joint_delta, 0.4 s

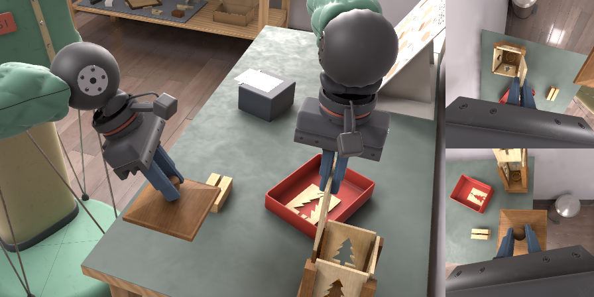R joints 94 47 -88 120 -105 69 -140, 744 -90 1024, 41 29 -87, 58 -81 0, 23. L joints 102 21 -96 73 101 -91 -19, 935 41 1058, 0 0 -100, -94 -35 0, 4. Torso joints 607. Camera 1154 -430 1511, -53 58 -62, 74 67 0

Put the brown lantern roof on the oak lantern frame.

R500500500500500500500477 L495501500501496504500496
